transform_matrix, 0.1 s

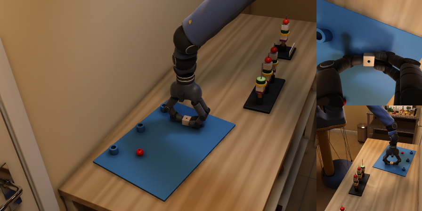R 412 -931 19, 1 -1 -100, -88 48 -1, 24, tips 0 -25 158, 15 21 160, -15 21 160. Base. Camera 545 177 897, -3 -81 -58, -99 9 -8
matrix: -0.479 -0.878 0.008 0.412 -0.878 0.479 -0.008 -0.931 0.003 -0.012 -1.000 0.019; gripper: 0.024; thumb: 0.000 -0.025 0.158; index: 0.015 0.021 0.160; middle: -0.015 0.021 0.160
base: 0.000 0.000 0.000

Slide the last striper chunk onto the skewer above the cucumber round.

matrix: -0.479 -0.878 0.008 0.413 -0.878 0.479 -0.008 -0.931 0.003 -0.011 -1.000 0.030; gripper: 0.009; thumb: 0.000 -0.022 0.157; index: 0.015 0.019 0.160; middle: -0.015 0.019 0.159
